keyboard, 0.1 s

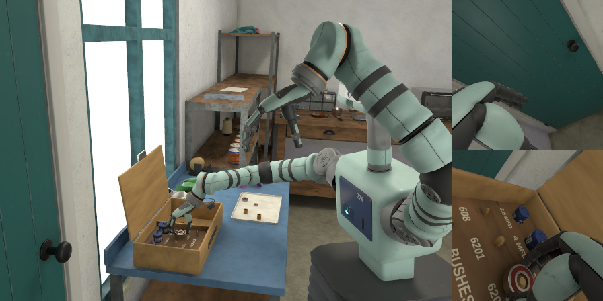R -144 688 1277, 0 100 0, -96 0 -27, 33, tips 12 16 104, 18 61 106, 4 62 105. L 91 190 694, 0 100 0, 98 0 19, 81, tips 13 10 103, 18 -89 104, 3 -90 105. Base. Camera 758, 1 28 96, 100 -3 0

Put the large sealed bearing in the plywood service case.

R> f2 x15
